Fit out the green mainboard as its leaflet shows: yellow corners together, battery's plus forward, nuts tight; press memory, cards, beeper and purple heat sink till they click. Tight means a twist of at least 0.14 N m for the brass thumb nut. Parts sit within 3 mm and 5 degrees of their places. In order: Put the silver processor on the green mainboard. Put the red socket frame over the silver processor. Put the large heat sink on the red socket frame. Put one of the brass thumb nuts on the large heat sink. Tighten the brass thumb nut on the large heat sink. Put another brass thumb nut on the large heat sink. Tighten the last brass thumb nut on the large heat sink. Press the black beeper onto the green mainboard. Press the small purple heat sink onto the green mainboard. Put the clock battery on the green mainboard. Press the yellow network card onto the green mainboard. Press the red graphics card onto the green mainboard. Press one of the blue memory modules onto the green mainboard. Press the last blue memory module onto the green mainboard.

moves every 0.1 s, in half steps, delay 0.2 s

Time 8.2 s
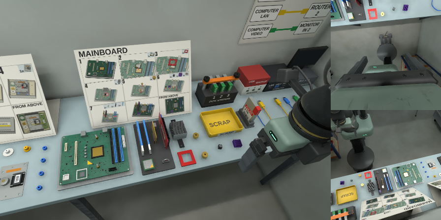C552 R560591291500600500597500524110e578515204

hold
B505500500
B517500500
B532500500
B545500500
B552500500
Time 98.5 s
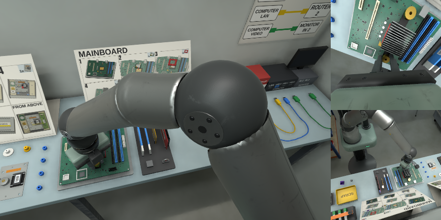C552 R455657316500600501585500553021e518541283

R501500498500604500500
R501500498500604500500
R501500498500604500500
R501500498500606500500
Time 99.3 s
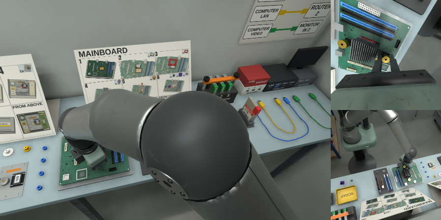C552 R455657316500600500548500412021e510541271

R501500498500604500500
R501500498500598500500
R500500500500560500500
R500500500500520500500
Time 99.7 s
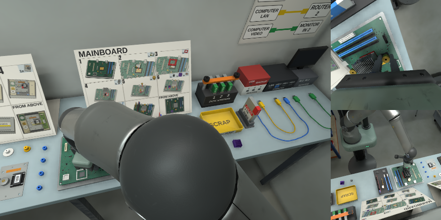C552 R455657316500600500472500404021e505543264

hold
hold
R500500500500498500515
R500500500500498500507
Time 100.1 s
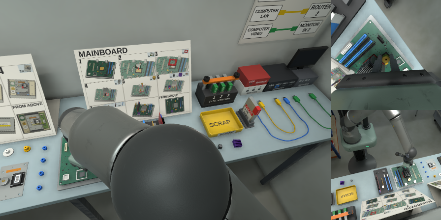C552 R455657316500600500463500407021e505543264

R500500500500500500500
R500500500
R500500500500498500500
R500500500500484500500
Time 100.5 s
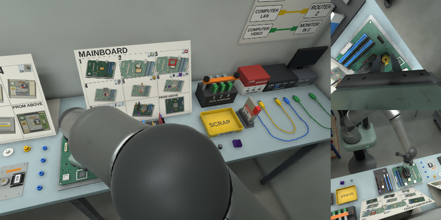C552 R455657316500600500463500407028e505543264

R500500500500466500500
R500500500500436500500
R500500500500410500500
R500500500500400500500
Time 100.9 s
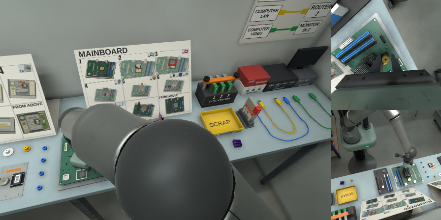C552 R455657316500600500491500400028e506543266

R500500500500398500500
R500500500500398500500
R500500500500396500500
R500500500500398500500
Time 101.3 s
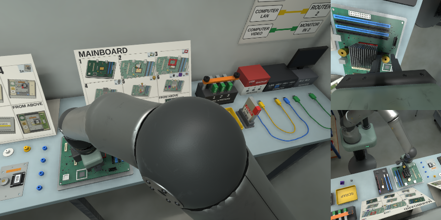C552 R455657316500600500564500423028e510541272

R500500500500398500500
R500500500500398500500
R500500500500398500500
R500500500500398500500
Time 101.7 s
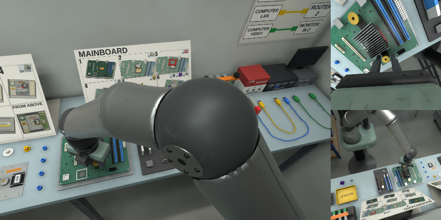C552 R455657316500600500600500493028e515541279

R500500500500398500500
R500500500501398498500
R500500500501398498500
R500500500500396500500
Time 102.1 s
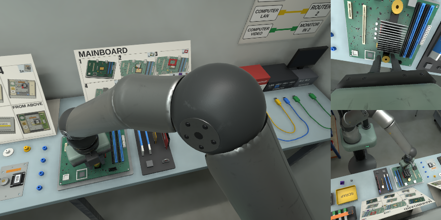C552 R455657316500600501575500566028e519542285

R500500500500396500500
R500500500500398500500
R500500500500398500500
R502500501500398500500
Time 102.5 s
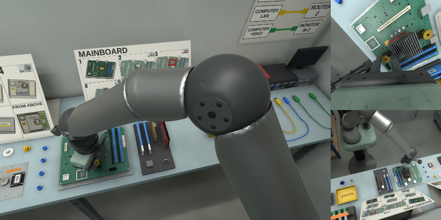C552 R455657316500600500505500600028e523543291

R500500500500398500500
R500500500501398498500e520518535
R500500500501398498500
R500500500500398500500
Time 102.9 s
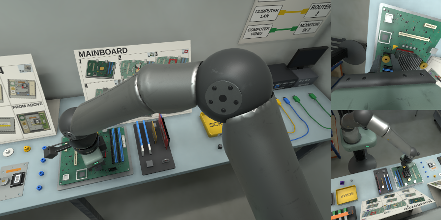C552 R455657316500600500432500573028e527546299

R500500500500398500500
R500500500500398500500
R500502500500398500500
R500502500500398500500
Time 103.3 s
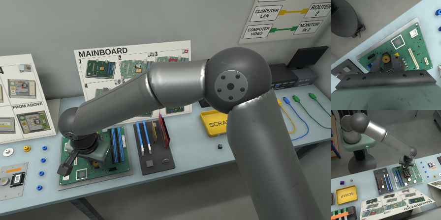C552 R455657316500600500400500503028e531550305

R500500500500398500500
R500500500500396500500
R500500500500404500500
R500500500500442500500
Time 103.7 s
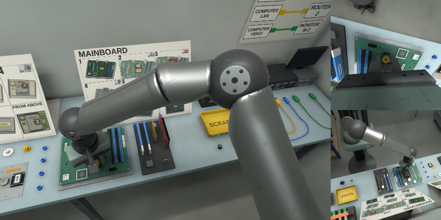C552 R455657316500600500428500431028e535555312

R500500500500482500500
hold
R500500500500500500500
R500500500500500500489
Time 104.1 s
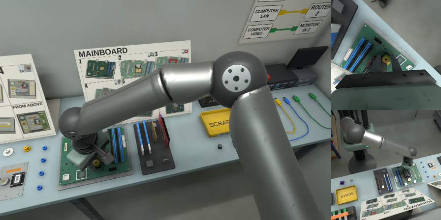C552 R455657316500600500448500414028e536557313

hold
hold
R500500500500500500493
R500500500500524500500
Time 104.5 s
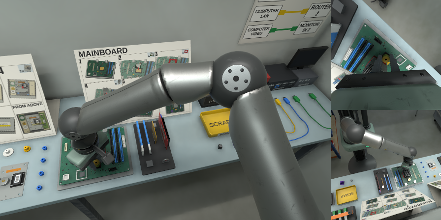C552 R455657316500600500448500414021e536557313

R500500500500568500500
R500500500500596500504
R500500500500604500500e487480477
R500500500500606500500
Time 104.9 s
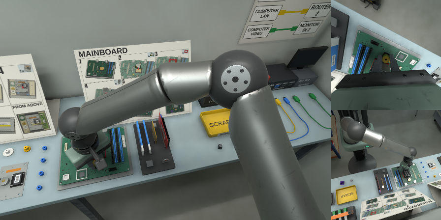C552 R455657316500600500417500445021e534554310

R500500500500604500500
R500500500500604500500
R500500500500606500500
R500500500500606500500
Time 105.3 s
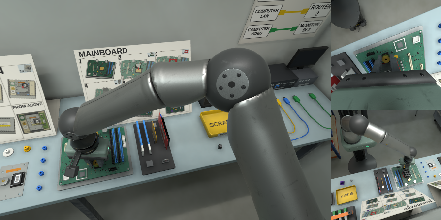C552 R455657316500600500403500523021e530549304

R500500500500606500500
R500500500500604500500
R501500498500604500500
R501500498500606500500
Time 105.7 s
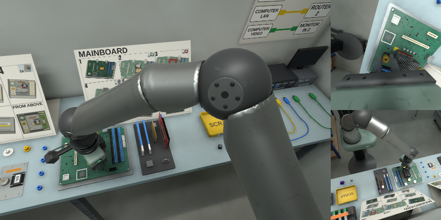C552 R455657316500600500450500587021e526545297

R501500498500606500500
R501500498500604500500
R501500498498604499500
R501500498498604499500
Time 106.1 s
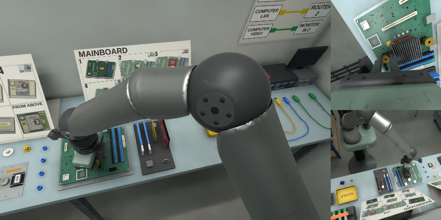C552 R455657316499600501529500596021e522543290

R501500498500606500500
R501500498500606500500
R501500498500604500500
R501500498500604500500
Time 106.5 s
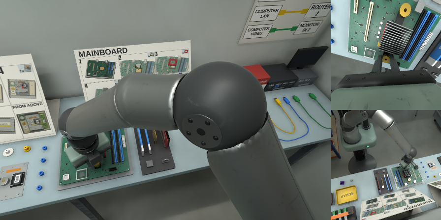C552 R455657316500600500590500545021e517541283

R501500498498606499500
R501502498500606500500
R501500498500604500500
R501500498500604500500
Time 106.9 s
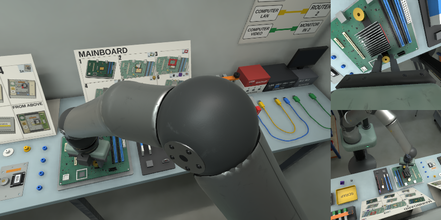C552 R455657316500600500594500465021e513541276

R501502498500604500500
R501502498500606500500
R501502498500606500500
R501502498500604500500e484506477
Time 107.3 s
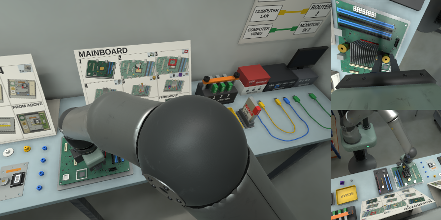C552 R455657316500600500539500408021e509542270

R501502498500604500500
R500502500500582500500
R500500500500538500500
hold
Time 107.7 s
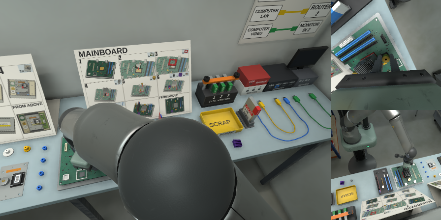C552 R455657316500600500467500406021e505543264

hold
R500500500500500500515
R500500500500500500506
R500500500500496500500
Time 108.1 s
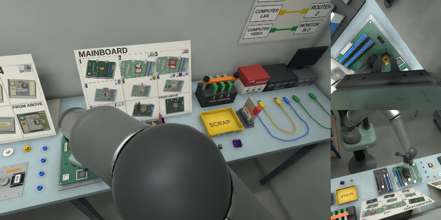C552 R455657316500600500463500407035e505543264

R500502500500484500500
R500500500500466500500
R500500500500436500500
R500500500500410500500
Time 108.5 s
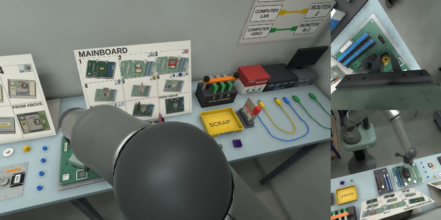C552 R455657316500600500476500403027e506543265

R500500500500400500500
R500500500500398500500
R500500500500398500500
R500500500500398500500
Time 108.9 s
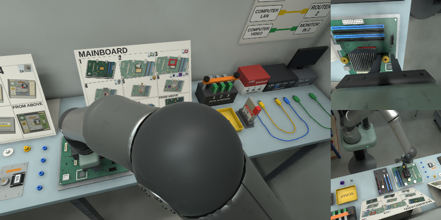C552 R455657316500600500548500412027e510542271

R500500500500398500500
R500500500500398500500
R500500500500396500500
R500500500500398500500
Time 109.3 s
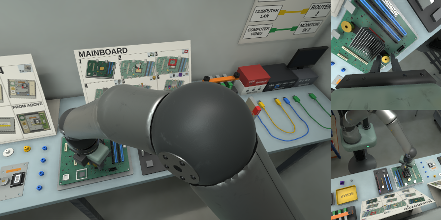C552 R455657316500600500596500473027e514541277

R500500500500398500500
R500500500501398498500
R500500500501398498500
R500500500500398500500
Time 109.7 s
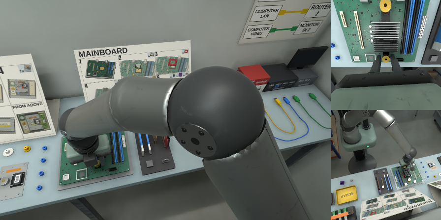C552 R455657316500600501587500550027e518542283

R502500501500398500500
R500500500500398500500
R498500499498398499500
R500500500500396500500
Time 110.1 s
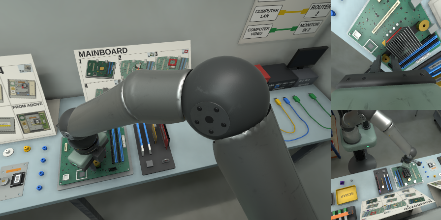C552 R455657316500600500525500597027e522543290

R502500501500398500500
R500500500500398500500
R500500500500398500500
R500500500500398500500e520518535
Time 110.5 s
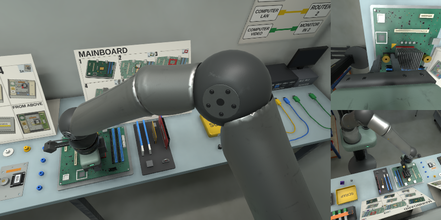C552 R455657316500600500448500585027e526545297

R500500500500398500500
R500502500500398500500
R500500500500398500500
R500500500500396500500
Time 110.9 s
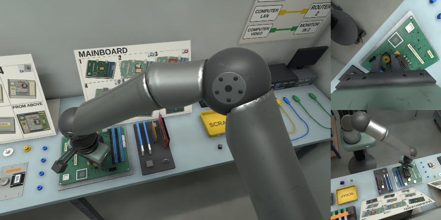C552 R455657316500600500403500523027e530549304

R500500500500398500500
R500500500500398500500
R500500500500398500500
R500500500500404500500
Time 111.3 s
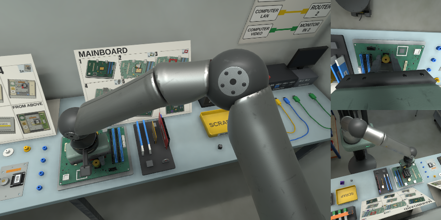C552 R455657316500600500416500446027e534554310

R500502500500442500500
R500502500500482500500
hold
hold
